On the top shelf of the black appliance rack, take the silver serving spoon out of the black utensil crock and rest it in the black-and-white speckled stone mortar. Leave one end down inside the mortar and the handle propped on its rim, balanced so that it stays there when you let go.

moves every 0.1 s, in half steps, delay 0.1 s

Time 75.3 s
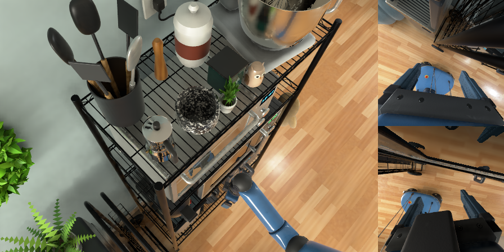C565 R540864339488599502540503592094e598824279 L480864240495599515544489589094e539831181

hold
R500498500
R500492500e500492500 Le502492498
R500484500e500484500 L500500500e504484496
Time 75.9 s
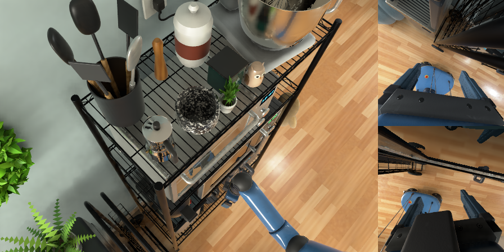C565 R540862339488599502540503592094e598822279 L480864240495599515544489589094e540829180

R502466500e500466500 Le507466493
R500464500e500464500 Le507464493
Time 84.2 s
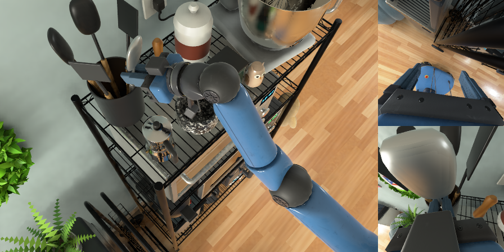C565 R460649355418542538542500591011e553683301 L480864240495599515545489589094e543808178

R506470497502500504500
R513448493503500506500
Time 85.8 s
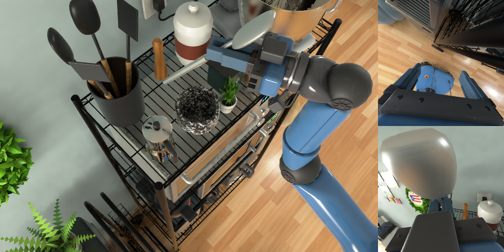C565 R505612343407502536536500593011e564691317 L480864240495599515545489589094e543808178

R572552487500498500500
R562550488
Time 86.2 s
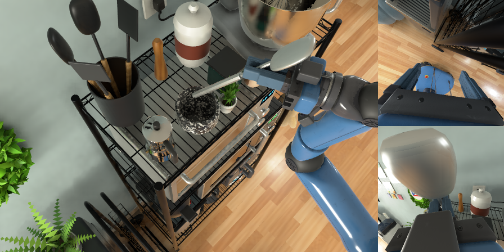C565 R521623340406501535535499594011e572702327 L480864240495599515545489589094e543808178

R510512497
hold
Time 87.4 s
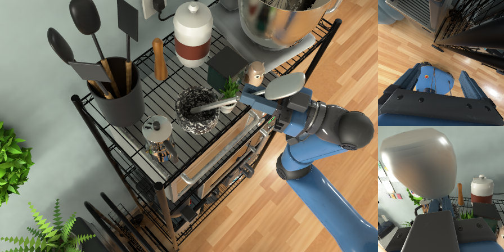C565 R522644340406494535535500594011e571729327 L480864240495599515545489589094e543808178

R494530499502500504500
R496522500502500504500
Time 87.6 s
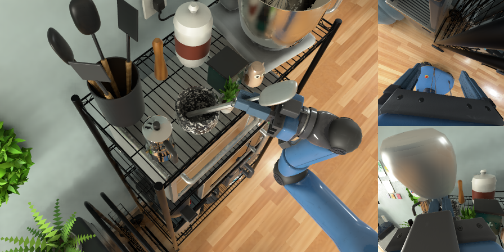C565 R520651340407491534535501594011e571736326 L480864240495599515545489589094e542808178

R498514502
hold
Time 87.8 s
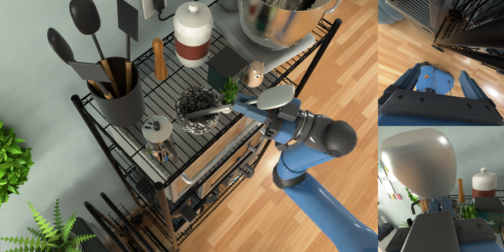C565 R520654340407489534534501594011e571740325 L480864240495599515545489589094e543808178

R498504502
hold
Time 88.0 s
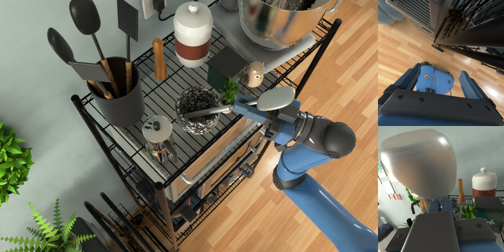C565 R520654340407489534535500594011e571741325 L480864240494599515545489589094e543808178

hold
R498500502500500500500
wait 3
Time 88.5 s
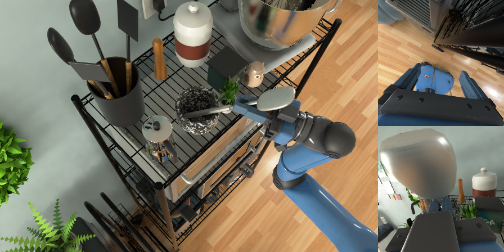C565 R520654340407488534535500594011e571741325 L480864240494599515545489589094e543808178

hold
R498500500
hold
L500500500
R500500500500500500525
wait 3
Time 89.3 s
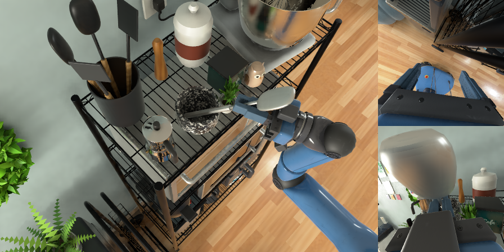C565 R520654340407488534535500594011e571741325 L480864240495599515545489589094e543808178

hold
hold
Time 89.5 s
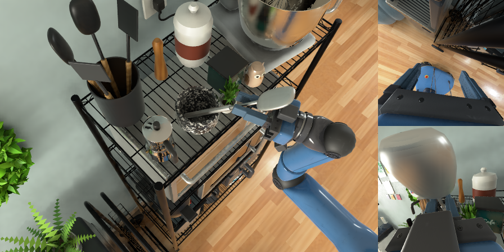C565 R520654340407489534535500594031e571741325 L480864240495599515545489589094e543808178

R502502498
R515512493
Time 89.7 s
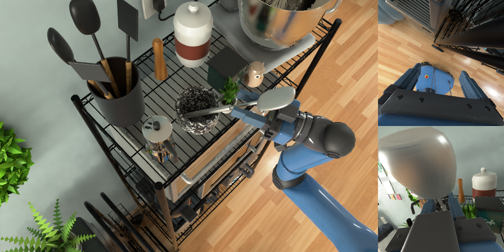C565 R520654340407489534535500594036e571741325 L480864240495599515545489589094e543808178

R531522489
R550530483
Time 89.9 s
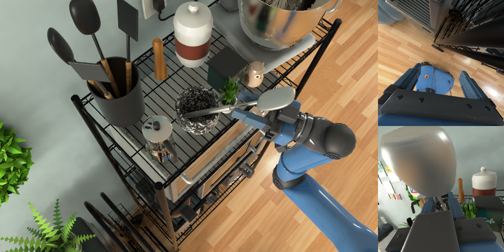C565 R520655340407489534535500594036e572742325 L480864240495599515545489589094e543808178

R563536478
R567540477
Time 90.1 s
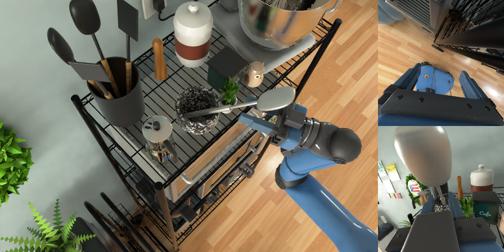C565 R526659338407488535535500594036e576745326 L480864240495599515545489589094e543808178

R563538478
R548530481
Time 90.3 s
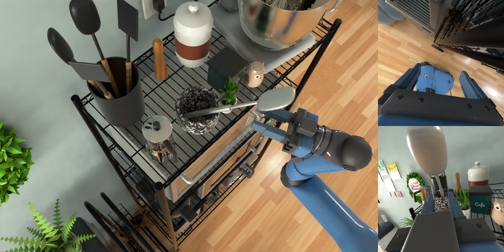C565 R534664335407488535535500594036e582749328 L480864240495599515545489589094e543808178

R534522485
R517510492
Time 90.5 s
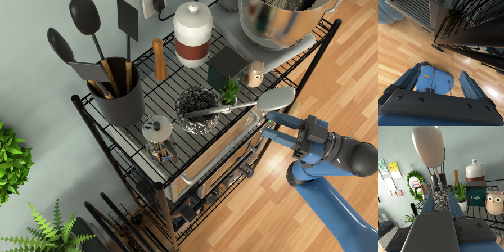C565 R540667333407488535535500594036e587752329 L480864240495599515545489589094e543808178

R502502498500500498500
R498500500
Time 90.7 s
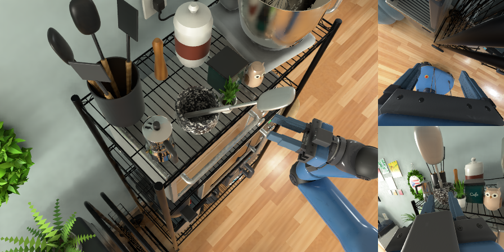C565 R542668332407488535535500594036e589753329 L480864240495599515545489589094e543808178

hold
hold
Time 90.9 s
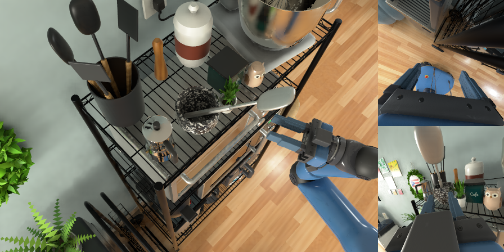C565 R542669332407489535535500594036e589753330 L480864240495599515545489589094e543808178

hold
hold
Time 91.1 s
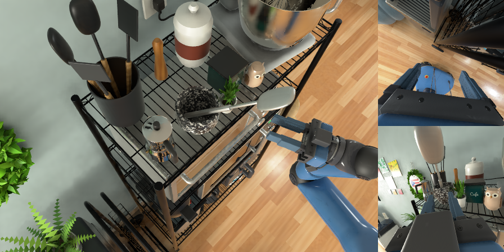C565 R542669332407489535535500594036e589753330 L480864240495599515545489589094e543808178

hold
hold
